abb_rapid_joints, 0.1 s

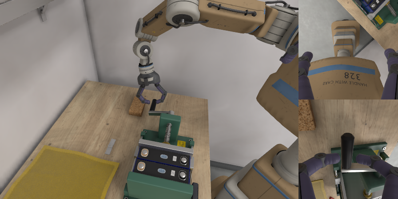R joints 106 25 129 85 65 26 32, 309 -485 1015, -3 35 -94, -69 68 27, 25, tips 0 -21 130, 0 20 131. L joints 165 -22 -127 63 -19 90 -53, 279 -56 1412, 0 0 -100, 0 -100 0, 126, tips 0 75 146, 0 -74 147. Torso joints 656. Camera 657 -19 1574, -42 -60 -68, -84 55 3
T_ROB_R: MoveAbsJ [106.4,24.7,128.8,85.0,65.4,26.1,32.1], vmax, fine, tool0;
T_ROB_R: g_MoveTo 24.9;
T_ROB_R: Set_thumb [0.0,-21.3,130.0];
T_ROB_R: Set_index [0.0,20.2,130.9];
T_ROB_L: MoveAbsJ [164.7,-21.5,-127.2,63.4,-19.2,90.4,-53.4], vmax, fine, tool0;
T_ROB_L: g_MoveTo 126.1;
T_ROB_L: Set_thumb [0.0,74.6,146.0];
T_ROB_L: Set_index [0.0,-74.1,146.5];
Set_torso [655.7];

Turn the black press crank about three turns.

T_ROB_R: MoveAbsJ [107.0,23.0,127.6,88.7,65.6,24.7,30.3], vmax, fine, tool0;
T_ROB_R: g_MoveTo 25.3;
T_ROB_R: Set_thumb [0.0,-20.6,129.6];
T_ROB_R: Set_index [0.0,20.8,131.1];
T_ROB_L: MoveAbsJ [164.8,-21.4,-127.2,63.6,-19.2,90.3,-53.5], vmax, fine, tool0;
